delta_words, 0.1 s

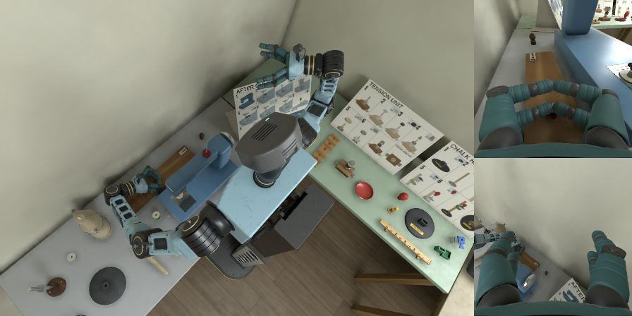R 167 715 628, -95 28 12, 9 -10 99, 112, tips 19 -66 131, 19 66 131, -19 66 131, -19 -66 131. L -207 1247 418, 77 34 54, 57 0 -82, 0, tips 19 7 109, 19 -6 109, -19 -7 109, -19 7 109. Base. Camera 1290, 11 92 38, 99 -12 0

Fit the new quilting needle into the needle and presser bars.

L right 0t500499500i500501499m500501499r500499499 B500500500
